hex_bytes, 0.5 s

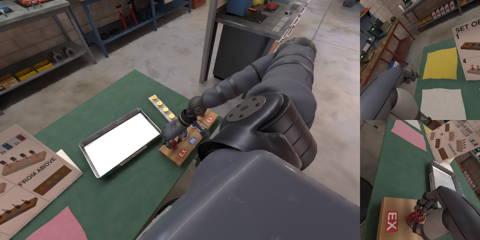R -26 602 292, 0 100 -2, -93 -1 -38, 21, tips 15 29 124, 24 64 125, 6 65 125, -10 42 56, -22 42 51. L -605 334 -295, 0 100 0, 100 0 -9, 96, tips 15 12 123, 21 -106 124, 4 -106 125, -13 -107 122, -28 -104 102. Base. Head -50 55. Camera 674, 0 82 57, 100 0 0

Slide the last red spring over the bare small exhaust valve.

800803818800800800EF58077B381480481980880282A80F800800800800800800800800800800800800000800800800800800800800800800800800800800800800800800800800800
